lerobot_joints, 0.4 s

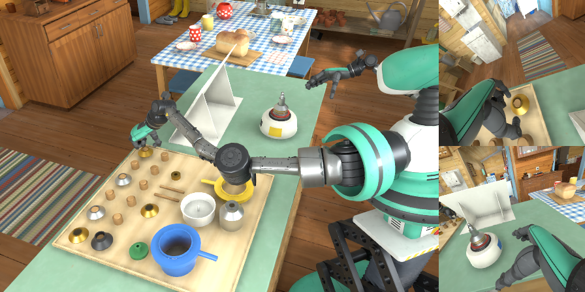R joints 67 37 -39 84 -84 63 -161, 612 -72 139, -27 71 -65, 92 39 4, 96, tips 15 -12 123, 21 106 124, 4 106 125, -13 107 122, -28 104 102. L joints 76 61 -44 50 44 -71 51, 602 658 55, 7 -10 -99, -43 -90 6, 29, tips 16 -16 112, 16 -78 114, 6 -43 73, -10 -40 65, -21 -39 59. Torso joints 167. Base. Camera -422 748 858, 73 -27 -63, -35 -94 0
{"right_j1.pos": 67.1, "right_j2.pos": 37.4, "right_j3.pos": -39.5, "right_j4.pos": 84.0, "right_j5.pos": -84.4, "right_j6.pos": 63.0, "right_j7.pos": -161.0, "right_grip.pos": 100, "right_thumb_x.pos": 15.0, "right_thumb_y.pos": -12.0, "right_thumb_z.pos": 123.1, "right_index_x.pos": 21.1, "right_index_y.pos": 105.7, "right_index_z.pos": 124.2, "right_middle_x.pos": 4.0, "right_middle_y.pos": 106.2, "right_middle_z.pos": 125.3, "right_ring_x.pos": -12.5, "right_ring_y.pos": 106.7, "right_ring_z.pos": 121.6, "right_little_x.pos": -28.1, "right_little_y.pos": 104.4, "right_little_z.pos": 102.2, "left_j1.pos": 75.9, "left_j2.pos": 60.7, "left_j3.pos": -44.0, "left_j4.pos": 50.1, "left_j5.pos": 44.5, "left_j6.pos": -71.3, "left_j7.pos": 51.3, "left_grip.pos": 31, "left_thumb_x.pos": 15.8, "left_thumb_y.pos": -16.1, "left_thumb_z.pos": 112.2, "left_index_x.pos": 15.9, "left_index_y.pos": -77.8, "left_index_z.pos": 113.9, "left_middle_x.pos": 6.0, "left_middle_y.pos": -43.4, "left_middle_z.pos": 73.0, "left_ring_x.pos": -9.8, "left_ring_y.pos": -40.4, "left_ring_z.pos": 65.0, "left_little_x.pos": -21.2, "left_little_y.pos": -39.1, "left_little_z.pos": 58.6, "t1.pos": 166.5, "forward.pos": 0.0, "left.pos": 0.0, "turn_left.pos": 0.0}

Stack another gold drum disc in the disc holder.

{"right_j1.pos": 67.1, "right_j2.pos": 37.4, "right_j3.pos": -39.5, "right_j4.pos": 83.9, "right_j5.pos": -84.3, "right_j6.pos": 63.0, "right_j7.pos": -161.0, "right_grip.pos": 100, "right_thumb_x.pos": 14.9, "right_thumb_y.pos": -11.9, "right_thumb_z.pos": 123.1, "right_index_x.pos": 21.1, "right_index_y.pos": 105.6, "right_index_z.pos": 124.3, "right_middle_x.pos": 3.9, "right_middle_y.pos": 106.2, "right_middle_z.pos": 125.3, "right_ring_x.pos": -12.6, "right_ring_y.pos": 106.7, "right_ring_z.pos": 121.6, "right_little_x.pos": -28.2, "right_little_y.pos": 104.3, "right_little_z.pos": 102.2, "left_j1.pos": 77.4, "left_j2.pos": 59.1, "left_j3.pos": -44.0, "left_j4.pos": 45.8, "left_j5.pos": 43.6, "left_j6.pos": -69.7, "left_j7.pos": 49.0, "left_grip.pos": 26, "left_thumb_x.pos": 15.7, "left_thumb_y.pos": -18.7, "left_thumb_z.pos": 106.3, "left_index_x.pos": 16.2, "left_index_y.pos": -76.1, "left_index_z.pos": 106.7, "left_middle_x.pos": 6.4, "left_middle_y.pos": -43.4, "left_middle_z.pos": 73.4, "left_ring_x.pos": -10.2, "left_ring_y.pos": -40.1, "left_ring_z.pos": 64.6, "left_little_x.pos": -21.0, "left_little_y.pos": -39.1, "left_little_z.pos": 58.7, "t1.pos": 166.6, "forward.pos": 0.0, "left.pos": 0.0, "turn_left.pos": 0.0}
